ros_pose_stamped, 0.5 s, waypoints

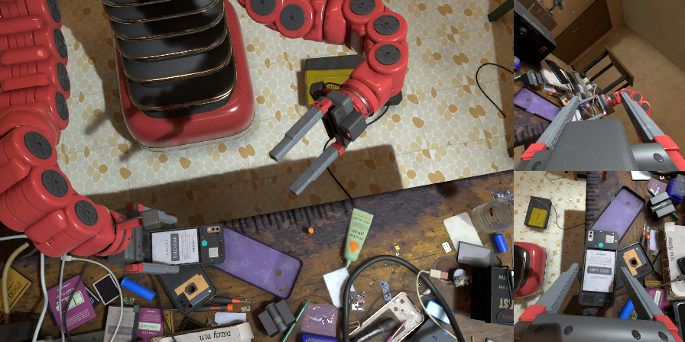R 681 -18 43, 11 44 -89, 99 -8 8, 79. L 623 200 210, 59 -81 3, -44 -29 85, 80. Camera 782 123 888, -24 4 -97, 18 98 0
right_pose: {position: {x: 0.6811, y: -0.0185, z: 0.0428}, orientation: {x: -0.708, y: -0.666, z: -0.198, w: 0.127}}
right_gripper: {position: 0.0795}
left_pose: {position: {x: 0.6229, y: 0.2002, z: 0.2096}, orientation: {x: 0.697, y: 0.027, z: 0.402, w: 0.594}}
left_gripper: {position: 0.0800}

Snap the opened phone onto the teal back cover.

right_pose: {position: {x: 0.6853, y: -0.0086, z: 0.0217}, orientation: {x: -0.708, y: -0.667, z: -0.199, w: 0.122}}
left_pose: {position: {x: 0.6229, y: 0.2002, z: 0.2097}, orientation: {x: 0.697, y: 0.027, z: 0.402, w: 0.594}}
